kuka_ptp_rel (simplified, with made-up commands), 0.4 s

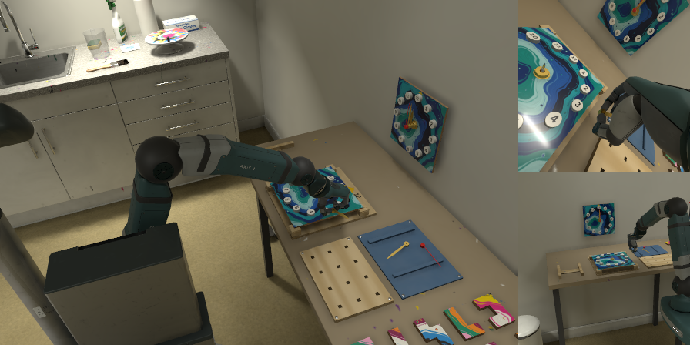R joints 85 13 107 22 -1, 123 -571 58, -1 0 -100, 10 -100 0, 3, tips 18 33 106, 18 58 108, 6 43 70. Torso joints 423. Base. Camera -633 -184 872, 77 -18 -61, -29 -95 -9

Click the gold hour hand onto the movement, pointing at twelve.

PTP_REL {A1 -0.17, A2 -0.11, A3 0.10, A4 0.01, A5 -0.02}
GRIP(1.3)
